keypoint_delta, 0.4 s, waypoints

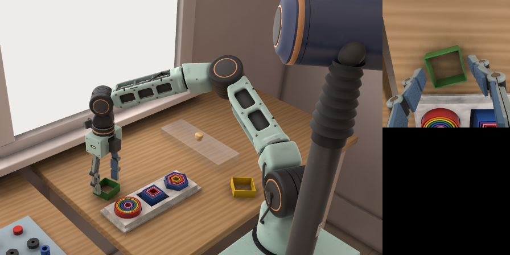R -202 925 1165, 0 100 0, 52 -1 85, 73. Base. Camera 970, 3 52 85, 100 -7 0

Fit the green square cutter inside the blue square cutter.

R500507500500500500500500500 B500501500
